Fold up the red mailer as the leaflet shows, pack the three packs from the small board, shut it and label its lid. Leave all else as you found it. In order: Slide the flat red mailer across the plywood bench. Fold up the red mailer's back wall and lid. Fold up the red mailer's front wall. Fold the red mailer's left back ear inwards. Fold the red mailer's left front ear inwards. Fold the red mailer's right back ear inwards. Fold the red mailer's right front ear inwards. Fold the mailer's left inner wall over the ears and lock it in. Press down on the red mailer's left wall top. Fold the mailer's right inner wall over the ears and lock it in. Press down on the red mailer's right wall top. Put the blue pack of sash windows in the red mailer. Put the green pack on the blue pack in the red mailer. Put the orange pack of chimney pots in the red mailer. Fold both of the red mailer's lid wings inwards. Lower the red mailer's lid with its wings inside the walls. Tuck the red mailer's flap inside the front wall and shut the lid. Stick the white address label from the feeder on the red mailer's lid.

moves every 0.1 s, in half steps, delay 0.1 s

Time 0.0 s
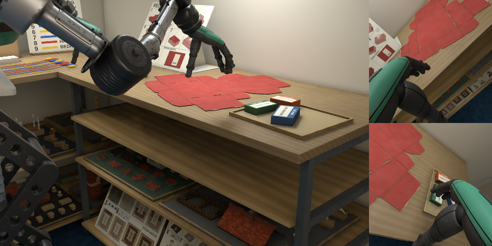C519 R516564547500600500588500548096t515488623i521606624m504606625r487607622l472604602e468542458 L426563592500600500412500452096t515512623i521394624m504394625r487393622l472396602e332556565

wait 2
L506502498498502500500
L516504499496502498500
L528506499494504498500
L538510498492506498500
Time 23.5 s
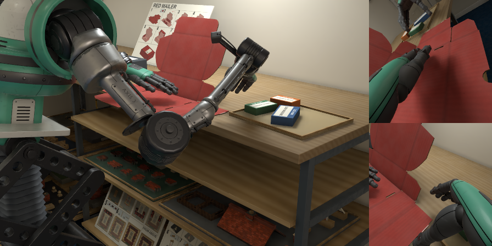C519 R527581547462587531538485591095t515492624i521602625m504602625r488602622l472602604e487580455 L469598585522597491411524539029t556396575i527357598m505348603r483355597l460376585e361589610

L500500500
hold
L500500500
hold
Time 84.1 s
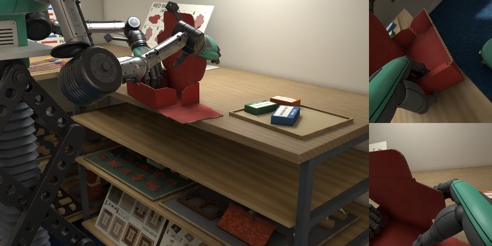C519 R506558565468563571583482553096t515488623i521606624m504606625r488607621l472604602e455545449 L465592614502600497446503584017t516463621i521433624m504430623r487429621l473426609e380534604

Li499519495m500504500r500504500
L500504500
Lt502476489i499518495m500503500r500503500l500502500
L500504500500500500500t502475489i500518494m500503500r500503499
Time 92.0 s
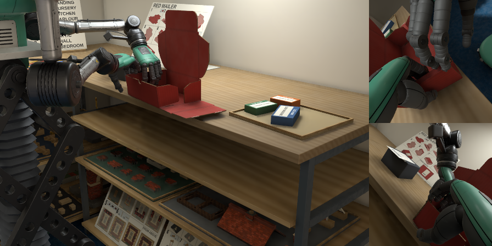C519 R450582599519582553527443578065t515508624i521587625m504590624r488587621l472588609e431554470 L465591615500600500446500584004t514459623i522441626m503440623r487439621l473439609e380534604

Ri500498500m499487502
R506530500i500497500m499485501 Lt508472486i503524489l499500500
Rm500484501
Rm500484501
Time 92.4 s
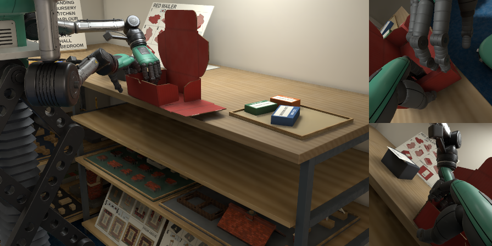C519 R450582599519582554527443578066t515508624i521587625m504591625r488587621l472588609e431554470 L464591614500600500446500584004t512460624i517442625m504440623r487439620l473439609e380534604

Ri500498500m500483501 Lt506471485i499521490r500501500l500501500
Rm500483501
R504528498m500482500
R504524498m500482500
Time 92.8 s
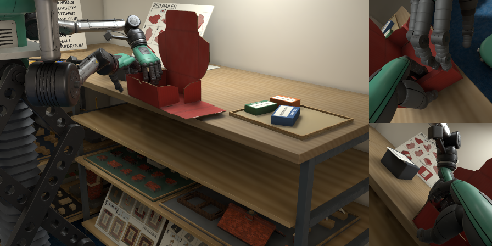C519 R450582599519582554527443577064t515508624i521585625m504589625r488587621l472588609e431554470 L465591615500600500446500584004t515460624i522442625m504440623r487439621l473439609e380534604

R504518500i499499500m500482500
R504514500i499500500m500482499
R502512500i500501500m500483499
R500508498
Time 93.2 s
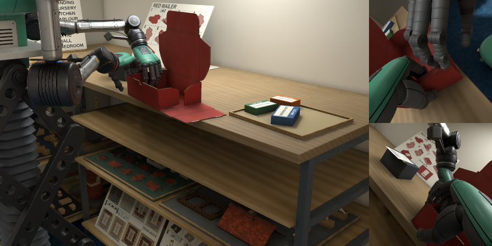C519 R451581599519583553527444578062t515508624i521584625m504586626r488587621l472588609e432554470 L465591615500600500446500584004t515460624i522442625m504440623r487439621l473439609e380534604

R500496496
R502482496m501486498
R507472478
R512466457m500507500
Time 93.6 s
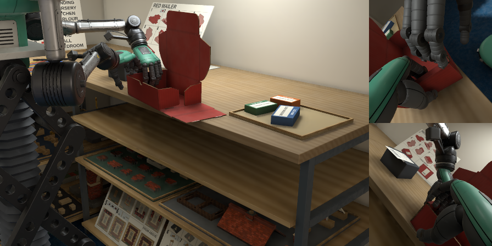C519 R451579599518584550528446580056t515508624i521585625m504573625r488587621l472588609e434554470 L465591615500600500446500584004t515459624i522442625m504440623r487439621l473439609e380534604

R519470435m500513501
R524472425m500513500e536482426
R526472419m500507500e536476422
R528472419 L500500500
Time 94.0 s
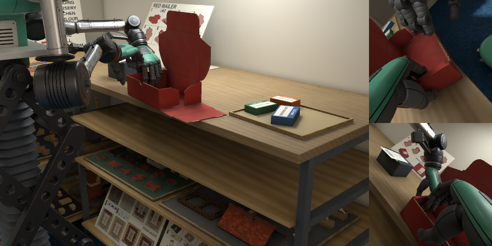C519 R455573587518585550528447580061t515508624i521585625m504583625r488587621l472588609e439552458 L465591615500600500446500584004t515459624i522442625m504440623r487439621l473439609e380534604

R526474419
R526474421
R517482447
R507492478
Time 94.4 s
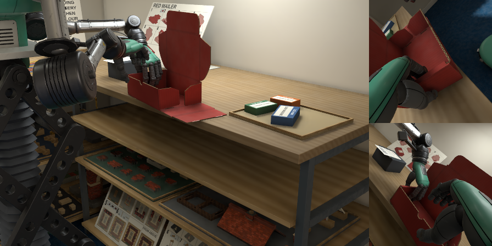C519 R460567570517585550528447580062t515508624i521585625m504585625r488587621l472588609e445544441 L465591615500600500446500584004t515459624i522441625m504440623r487439621l473439609e380534604

hold
hold
hold
hold
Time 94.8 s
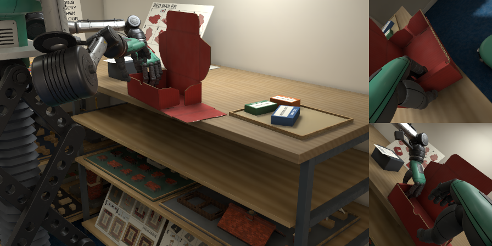C519 R461566567517585550528447580062t515508624i521585625m504585625r488587621l472588609e446543438 L465591615500600500446500584004t515459624i522441625m504440623r487439621l473439609e379534604

Lt503483493i499514495m500503499r500501500
Lt500497499i500502499m500501500r500501500l500501500
Lt500501500i500499500m500499500r500499500l500499500
Lt500501500i500498500m500498500r500498500l500498500
Lt500501500i500498500m500498500r500497500l500497500
Lt500502500i500498500m500497500r500497500l500497500
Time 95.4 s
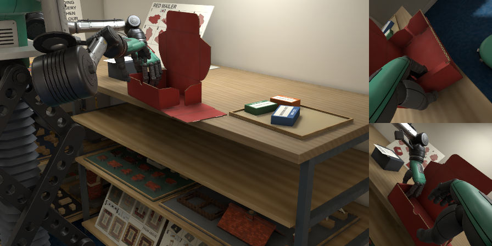C519 R461566567517585550528447580062t515508624i521585625m504585625r488587621l472588609e446543438 L465591615500600500446500584008t515462624i522439626m504438623r487438621l473438609e380534604

Lt500511500i500493500m500492501r500492500l500493500
Lt500513500i499493499m500490501l500493500
Lt500510500m500493501
Li499498500m500498501r500500501
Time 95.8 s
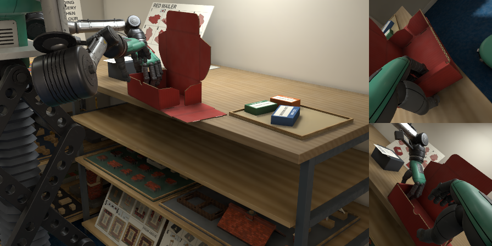C519 R461566567517585550528447580062t515508624i521585625m504585625r488587621l472588609e446543438 L465591615500600500446500584027t515472624i522432625m504429624r487430621l473430609e380534604

R511500489496498504500t500499500i500502500m500501500r500501500l500501500 L500486500t500504500i500497500m500498501r500499501l499496500
R538496462490494509500 L500454500m500499500
R561492441483490515500t500498500i500502500m500502500r500502500 L500428500500498500500t500505500i500495500m500497500r500496500l500495500
R571492431481490519500t500498500m500502500l500501500 L500420500500496502500m500499500
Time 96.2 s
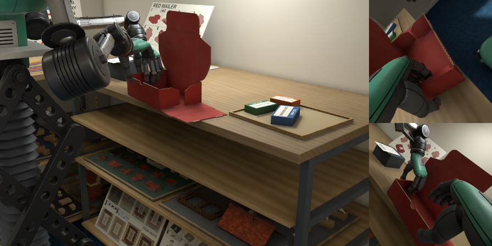C519 R466565562512588546528452583064t515507624i521587625m504586625r488587621l472589609e452539436 L465585615500600499446501584034t515477624i521429625m504427625r487429622l472426609e379533605

R569492433481490519500t500498500i500502500m500503500r500502500l500502499 L498432498502486502500t500503500
R561490441483490517500t500498500m500502500 L496456500502462502500l500499500
R557490445483492515500t500498500i500502500m500502500r500502500 L492478500502444504500m500499500r501499500
R555492447483492515500 L490486500502436504500
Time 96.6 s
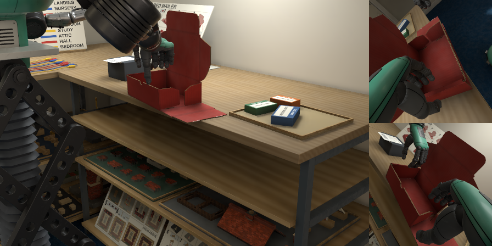C519 R479564548498594535526467591068t515505624i521589625m504589625r488589621l473588609e474515426 L464573615499600501431499572039t514480624i521426625m504426625r487426622l473423609e374533607

R555494447483492515500t500498500i500502500m500502500r500502500l499505498 L490488500502434504500t501501500i500499500r500499500l500499500
R555494447485494515500 L492490500502434502500e461522478
R546494454487494513500 L496490500502444502500
R525494475 L498494500502468502500
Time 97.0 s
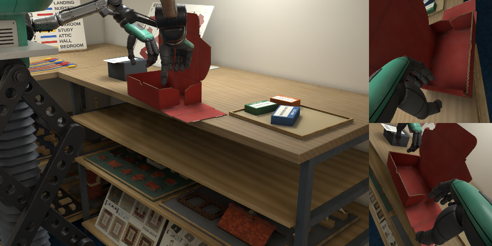C519 R490562537486596524524480595072t515503624i521591625m504591625r488591621l473589609e484491425 L462571615496600501406496533041t515481624i521425625m504425625r487425622l473423609e364538604

R506498492
R500500500 L500500500500498500500
hold
hold
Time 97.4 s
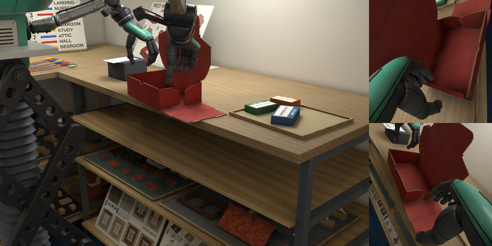C519 R492562534484596522523483596072t515503624i521591625m504591625r488591621l473589609e484487424 L462570615495600501403495523041t515481624i521425625m504425625r487425622l473423609e363539603

hold
hold
R498500500
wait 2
L498518502
L498534506500502500500
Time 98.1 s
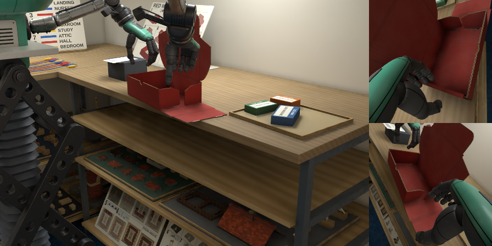C519 R492562534484596521524483596072t515503624i521591625m504591625r488591621l473589609e484487424 L462570615495600501403495524041t515481624i521425625m504425625r487425622l473423609e363539603

L496534506
L496524504
L494520502
L492522502
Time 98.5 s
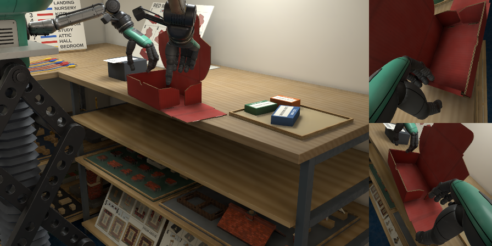C519 R492562534484596522524483596072t515503624i521591625m504591625r488591621l473589609e484487424 L462576616496600501403496525041t515481624i521425625m504426624r487425622l473423609e362539602

L490528502m499499502
L488532503m499499503
L488532503
hold
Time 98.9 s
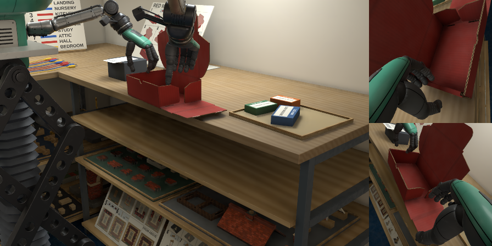C519 R492562534484596522524482596072t515503624i521591625m504591625r488591621l473589609e484487424 L462577616499600502403498524040t515481624i521425625m503427622r487425622l473423609e361540601

Lm501497505
hold
L490528498m501495506
L494514496
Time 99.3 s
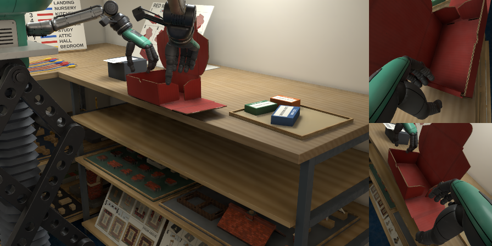C519 R492562534484596522524482596072t515503624i521591625m504591625r488591621l473589609e484487424 L462577616499600502403499524040t515481624i521425625m504428622r487425622l473423609e360540601

L496498496m500493507
L500476498m500494506
L502456500m500495504
L502460500m500500499
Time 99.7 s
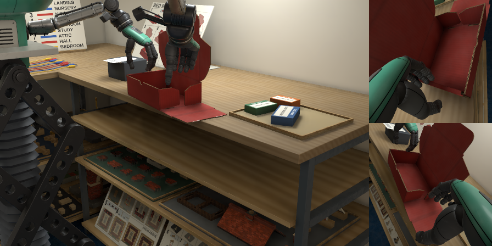C519 R492562534484596521524483596072t515503624i521591625m504591625r488591621l473589609e484487424 L462573616496600501403496524043t515481624i521425625m504421629r487425622l473423609e361539602

Lm500503497
Lm500503496
L500498500
R498502500 L504500500500504500500t500502500i500498500m500499499r500498500l500498500
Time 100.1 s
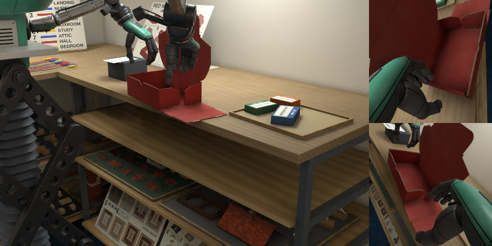C519 R492562534484596522524483596072t515503624i521591625m504591625r488591621l473589609e484487424 L462569616495600501403495524042t515481624i521425625m504424626r487425622l473423609e362538603

R492510492500496496500 L516502491498520500500
R487520483500492494500 L529502479498540498500t500503500i500497500m500497500r500497500l500497500
R485526479500488492500 L537502474498550496500t500503500i500497500m500497500r500497500l500497500
R487528479500488492500 L537502474498552496500
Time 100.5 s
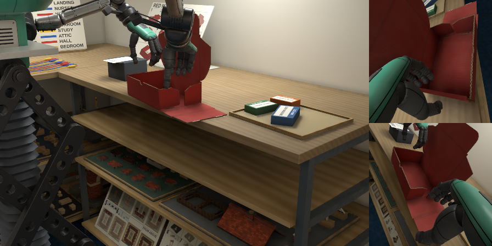C519 R490565532486597521519482596072t515503624i521591625m504591625r488591621l473589609e484486424 L466569613496600501410496543046t515484624i521422625m504422625r487422622l473420609e367537604

R485528479502488492500 L537502476498552496500t500504500i500497500m500497500r500496500l500497500
R485530479502488492500 L537504478498550496500r500498500
R485534479505488488500 L533516480498542498500t500504500i500497500m500497500r500497500l500497500
R485540479507488484500 L527530481498532498500
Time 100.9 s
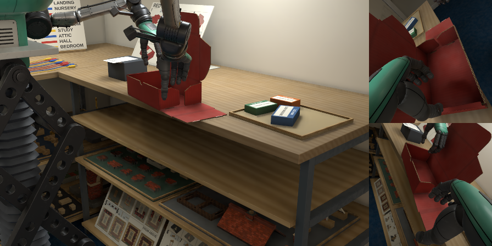C519 R487571528490597521509479597072t515503624i521591625m504591625r488591621l473589609e484484424 L474571608499600501432499573054t515487624i521419625m504419625r487419622l473416609e380533605

R487548481509486478500 L517548487498520498500
R483556481511486475500 L510562491
R483562481513486473500 L508568494500502500500
R487564481515486471500e480550491 L506566496
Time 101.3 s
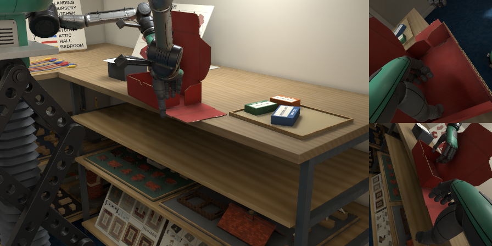C519 R485582524504596529495472596072t515503624i521591625m504591625r488591621l473589609e483488423 L478582605500600499441500581057t515489624i521418625m504417625r487417622l473415609e387532603

R495574486513488475500 L504554496
R498582492513492481500 L502540498
R504586502513492483500 L502526500
R506594504511494485500 L500518502
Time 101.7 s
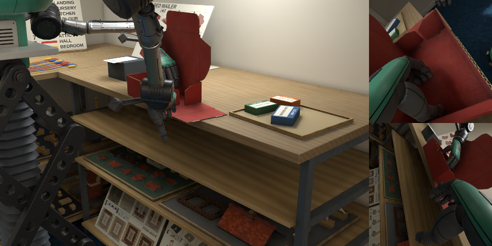C519 R484598522517590539482464592072t515503624i521591625m504591625r488591621l473589609e479501423 L479592604499600500442500581057t515489624i521418625m504417625r487417622l473415609e390533600

R510596506511494487500 L498514504
R512590507511494489500 L496518504
R521566513506496490500 L498522504
R531540520502498494500 L498524504t500500501
